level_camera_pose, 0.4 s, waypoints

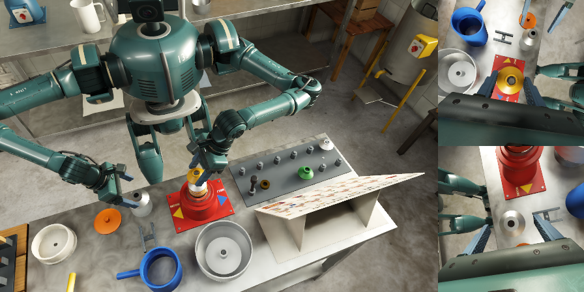R -273 806 429, 47 87 17, 34 0 -94, 92. L -63 719 441, -46 87 -17, -35 0 94, 54. Base. Camera 926, 0 80 60, 100 -1 0
R432701357547587517534500406092 L484680360454587483465500594054 B500500500

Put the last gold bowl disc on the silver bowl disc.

L484689360454587483465500594045
